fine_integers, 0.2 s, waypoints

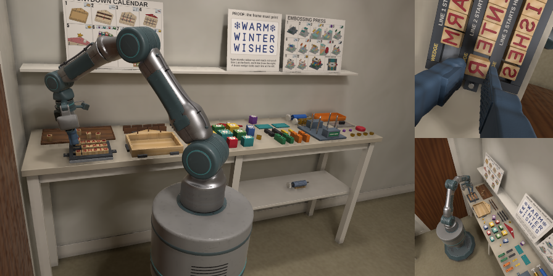R 364 469 66, 4 -13 -99, -98 -21 -1, 23. Base. Camera -867 211 609, 90 -21 -38, -19 -98 9
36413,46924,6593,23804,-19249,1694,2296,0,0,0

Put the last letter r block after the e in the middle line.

36162,46841,6477,23538,-19400,1716,1902,-3,3,3
